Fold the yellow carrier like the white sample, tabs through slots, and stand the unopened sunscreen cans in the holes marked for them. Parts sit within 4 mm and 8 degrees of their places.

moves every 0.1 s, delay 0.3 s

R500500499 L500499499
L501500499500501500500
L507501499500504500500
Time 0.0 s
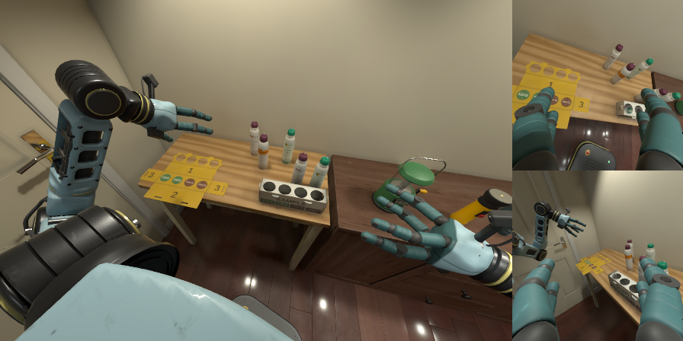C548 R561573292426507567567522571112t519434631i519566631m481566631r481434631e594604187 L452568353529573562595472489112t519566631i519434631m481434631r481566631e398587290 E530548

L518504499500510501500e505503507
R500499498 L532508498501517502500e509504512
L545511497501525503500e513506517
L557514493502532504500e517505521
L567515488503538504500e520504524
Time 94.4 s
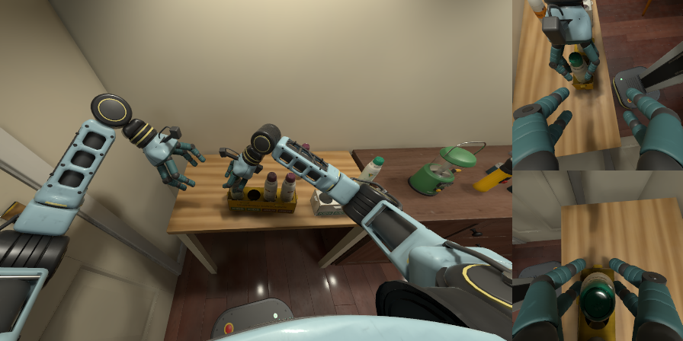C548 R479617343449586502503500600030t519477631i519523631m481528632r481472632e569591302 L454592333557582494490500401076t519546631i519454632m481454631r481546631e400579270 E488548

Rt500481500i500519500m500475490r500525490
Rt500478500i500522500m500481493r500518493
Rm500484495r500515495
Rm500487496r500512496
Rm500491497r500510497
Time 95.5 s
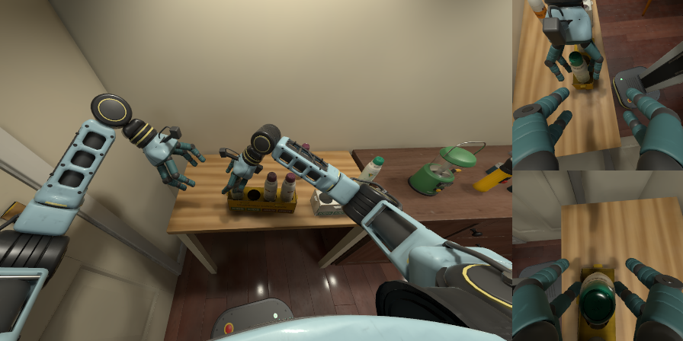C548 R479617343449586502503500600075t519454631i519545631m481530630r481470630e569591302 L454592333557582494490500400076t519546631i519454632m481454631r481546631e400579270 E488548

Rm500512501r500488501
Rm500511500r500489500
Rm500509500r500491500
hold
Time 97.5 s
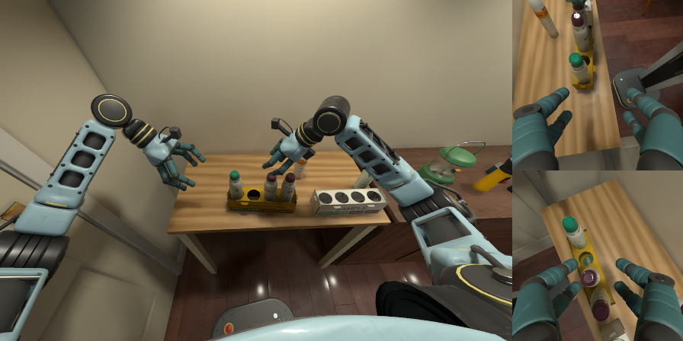C548 R517594345453585522543500590051t519465631i519533631m481533631r481467631e596583294 L454592333557582494490500400076t519546631i519454632m481454631r481546631e400579270 E488548

R569496503500520499500
R566495503500519499500e532463458
R562495502500518499500e517491465
R560498503500519499500
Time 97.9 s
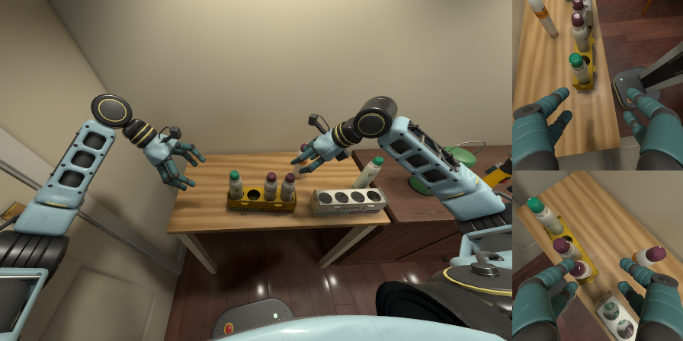C548 R541593347460585533563500577059t519462631i519538631m481538631r481462631e612575280 L453592333557582494490500401076t519546631i519454632m481454631r481546631e400579270 E488548

R561503504500522499500
R561508504500524499500
R559510505500525499500
R557511505499525499500
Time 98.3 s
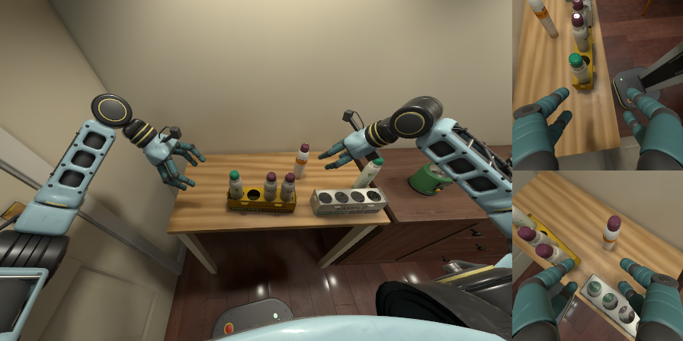C548 R563591349468585541579500561059t519462631i519538631m481538631r481462631e620570267 L453592333557582494490500400076t519546631i519454632m481454631r481546631e400579270 E488548

R556511506499525499500
R555512506499525499500
R555512506500525499500e499506491
R555512506500525499500e500503492
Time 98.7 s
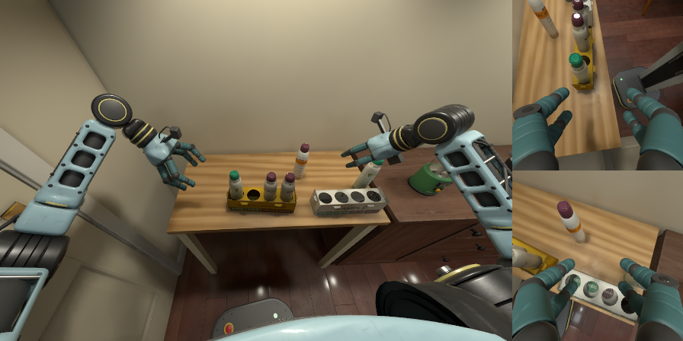C548 R584595351481585548593501536060t519462631i519538631m481538631r481462631e618580260 L453592333557582494490500400076t519546631i519454632m481454631r481546631e400579270 E488548

R554511506500524499500
R539508504500518499500
hold
hold
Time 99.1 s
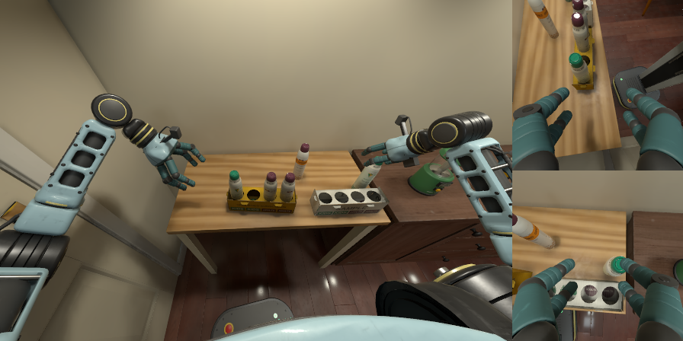C548 R604599354495586551600501508060t519462631i519538631m481538631r481462631e617582257 L453592333557582494490500400076t519546631i519454632m481454631r481546631e400579270 E488548

hold
R499500498
hold
R499507502
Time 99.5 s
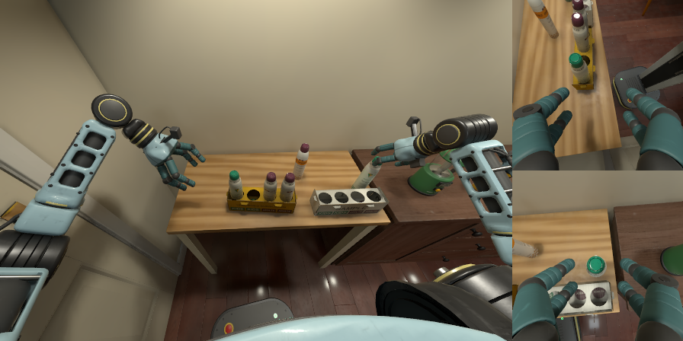C548 R611600355502586551600500496060t519462631i519538631m481538631r481462631e617582256 L453592333557582494490500400076t519546631i519454632m481454631r481546631e400579270 E488548

R497521509
R496534515
R497539520
R498536519t500502500i500496500m500497500r500503500
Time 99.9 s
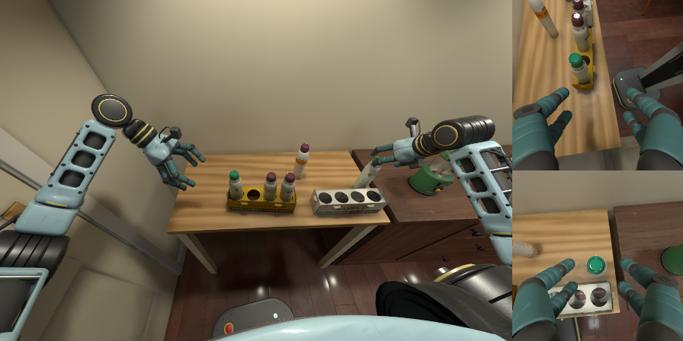C548 R611602356502586552600500496060t519462631i519538631m481538631r481462631e617583256 L453592333557582494490500400076t519546631i519454632m481454631r481546631e400579270 E488548

R499526514t500509499i500486498m500486498r500514498
R499515508t500504500i500495500m500495500r500505500
Rt500512498i500483497m500483497r500517497
Rt500497501i500505501m500505501r500495501
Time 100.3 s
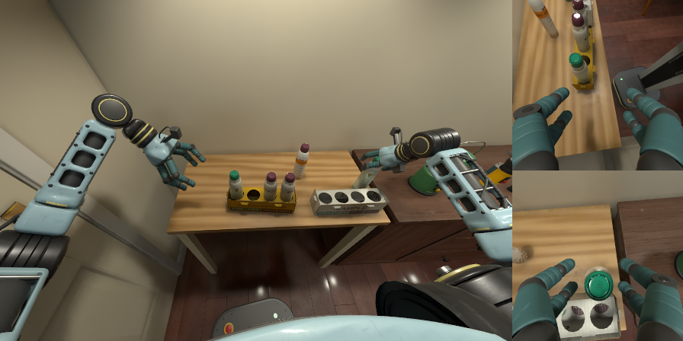C548 R610615362502586551600500496058t519463631i519537631m481537631r481463631e616583259 L453592333557582494490500400076t519546631i519454632m481454631r481546631e400579270 E488548

Rr500494501
Rt500503501i500498501m500501500r500499500
Rt500505500i500496500m500499500r500501500
Ri500495500m500499500r500501500
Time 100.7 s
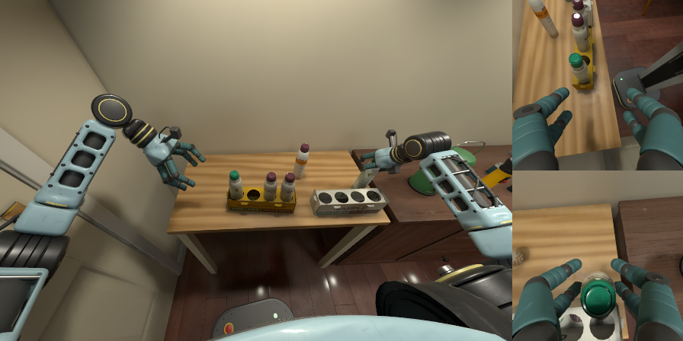C548 R610617364502586551600500496041t519470631i519527630m481531631r481470631e616584261 L453592333557582494490500400076t519546631i519454632m481454631r481546631e400579270 E488548

Rt500505500i500496500r500499500
Rt500505499i500492499m500492499r500508499
Rt500503500i500497500m500496500r500504500
Ri500499500m500495500r500505500
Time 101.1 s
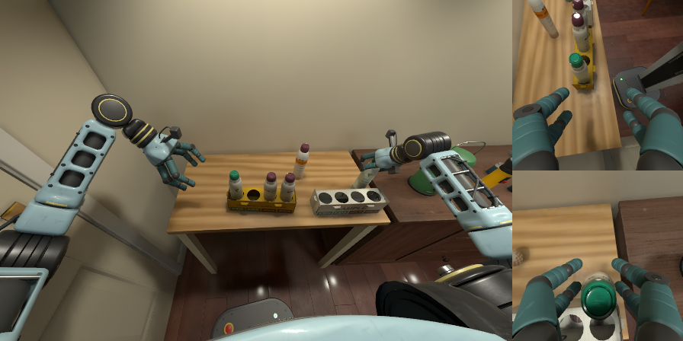C548 R610618364502586551600500496038t519472631i519526631m481532631r481468631e616584260 L453592333557582494490500400076t519546631i519454632m481454631r481546631e400579270 E488548

Rt500505499i500493498m500491498r500509498
Rt500514496i500480493m500478494r500522494
Rt500520492i500470486m500467488r500532488
Rt500513495i500480491m500472491r500527491
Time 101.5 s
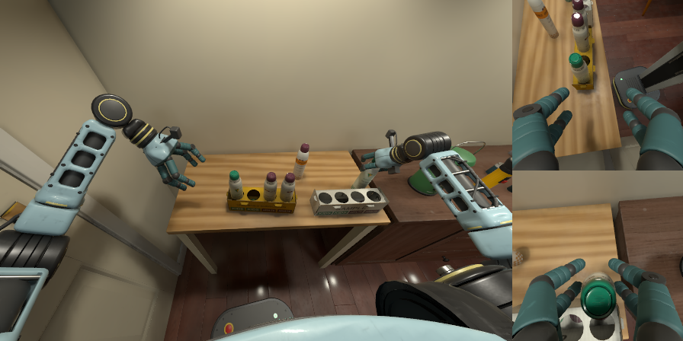C548 R610618364502586551600500496030t519476631i519522631m481531631r481470631e616584260 L453592333557582494490500400076t519546631i519454632m481454631r481546631e400579270 E488548

Rt500489503i500516505m500493500r500505500
Rt500486505m500493500r500506500
Rm500491500r500507500
Rm500489500r500509500
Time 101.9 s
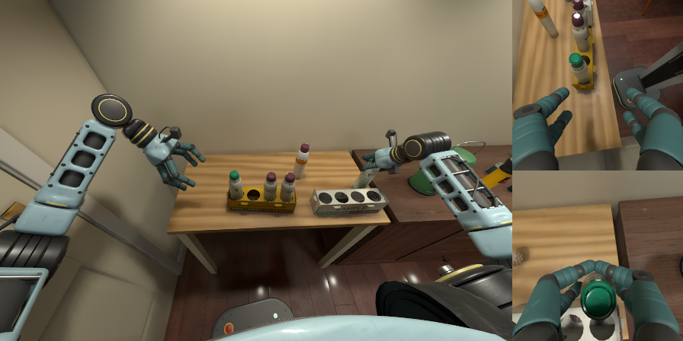C548 R610618364502586551600500496000t519491626i519502623m481529631r481472631e616584260 L453592333557582494490500400076t519546631i519454632m481454631r481546631e400579270 E488548

Rm500488499r500510499
Rm500487498r500511498
Rm500487497r500512498
R500499499m500486497r500514497
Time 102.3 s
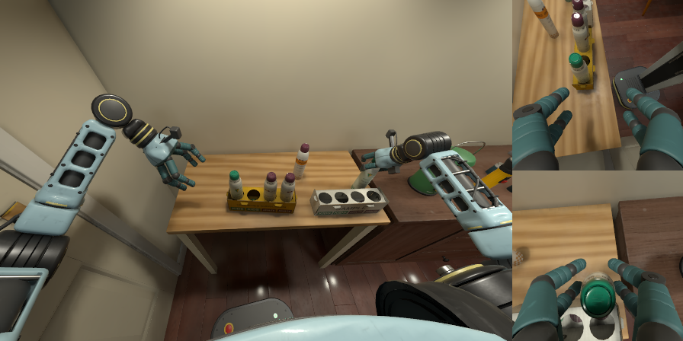C548 R610617364502586551600500496029t519477631i519522631m481529633r481471632e616584261 L453592333557582494490500400076t519546631i519454632m481454631r481546631e400579270 E488548

R500489499500499500500m500485496r500515497
R499476499500498500500m500484496r500516497e505489504
R493465499500496500500m500483495r500517496e506485506
R485461499500493500500m500482495r500518496e506483509
R472460500500488500500r500519495e505481512
R460460501500484500500m500481494r500520494
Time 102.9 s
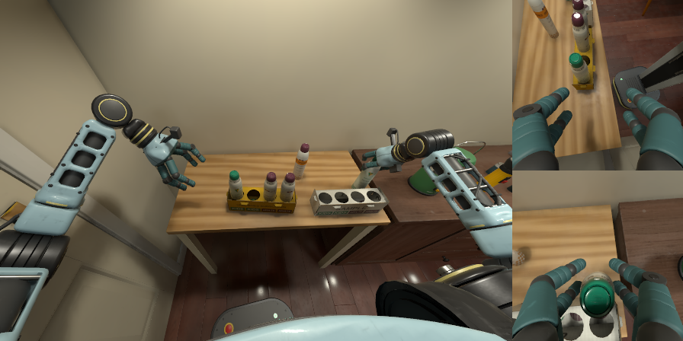C548 R610614364502586551600500497030t519477631i519523631m481528632r481471632e616582261 L453592333557582494490500400076t519546631i519454632m481454631r481546631e400579270 E488548

R451463502499481501500m500480494r500521494
R447466502499479501500r500522493
R444474502498479501500m500478493r500522493
R441483501498479502500r500523493
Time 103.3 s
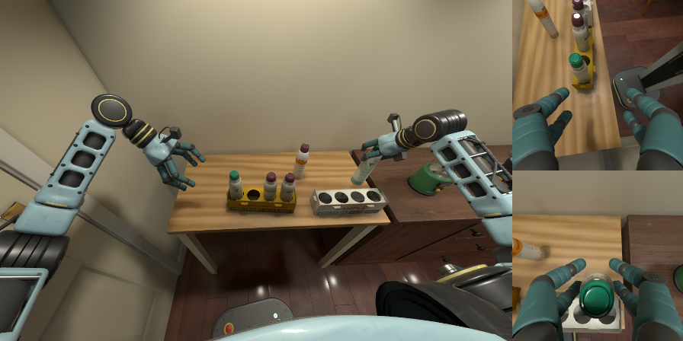C548 R602602365496586551600500509030t519477631i519523631m481528632r481471632e618576264 L453592333557582494490500400076t519546631i519454632m481454631r481546631e399579270 E488548

R439491501497479503500m500477492r500524492
R436496501497478503500m500476492r500525492
R434498502497478503500m500475491
R433498502497478503500m500474491r500526491
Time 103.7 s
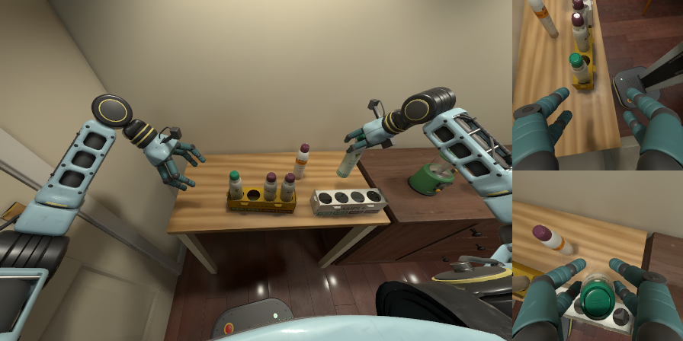C548 R583593366483587546594501533030t519477631i519523631m481528632r481471632e618568272 L453592333557582494490500400076t519546631i519454632m481454631r481546631e400579270 E488548

R433498502497478503500r500527490
R434498502497478503500m500473490r500528490
R434499502497479503500m500472490r500529490
R435499502497479502500m500471489r500529489
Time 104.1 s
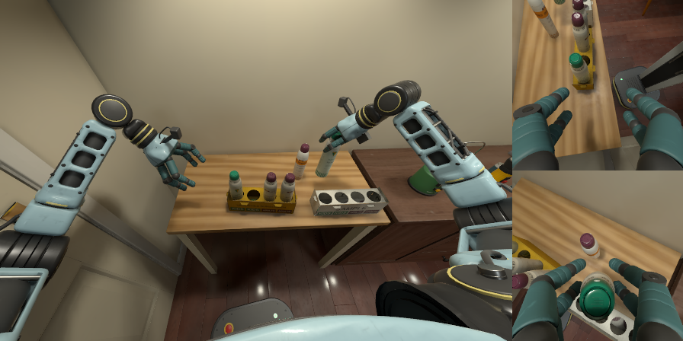C548 R561592367469588537583506556030t519477631i519523631m481528632r481472632e610575284 L453592333557582494490500400076t519546631i519454632m481454631r481546631e400579270 E488548

R435499502498479502500m500470489r500530489
R435499502498479503500m500469488r500531488
R435499502497479503500
R436500501497479503500m500468487r500532487
